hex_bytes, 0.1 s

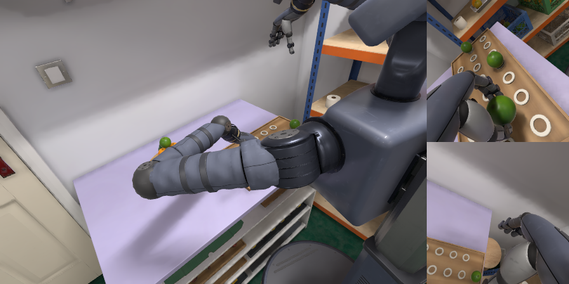R 219 253 845, 0 100 0, -38 0 92, 96, tips 15 -12 123, 21 106 124, 4 106 125, -13 107 122, -28 104 102. L 73 623 674, 0 100 0, -84 0 -54, 43, tips 15 -18 124, 23 -76 125, 6 -76 125, -10 -40 60, -21 -40 54. Base. Camera 706, -7 62 78, 99 11 0

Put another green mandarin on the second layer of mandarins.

8008008008008008000008008008008008008008008008008008008008008008007488D57AD800800800B608008008008008008008008008008017F47EB7FA7F47F2800800800
